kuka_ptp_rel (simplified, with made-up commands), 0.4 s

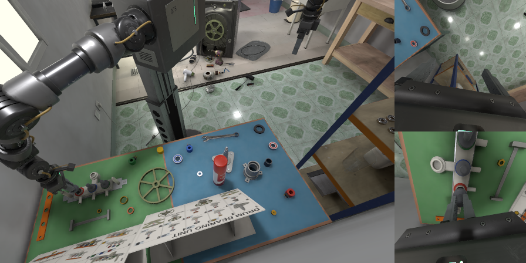R joints 24 94 -147 82 33 9 -152, -77 -723 100, 0 -1 -100, 91 -42 1, 14. L joints 118 31 -121 93 -72 22 149, 564 288 384, 0 0 -100, 0 100 0, 110. Torso joints 940. Base. Camera 589 -645 852, -34 48 -81, 86 50 -6

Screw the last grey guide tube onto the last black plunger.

R: PTP_REL {A1 -1.20, A2 -2.18, A3 -1.11, A4 -1.65, A5 2.32, A6 -0.83, A7 2.12}
R: GRIP(0.2)
L: PTP_REL {A1 -0.04, A2 0.01, A3 -0.04, A4 -0.12, A5 0.02, A6 0.03, A7 -0.12}
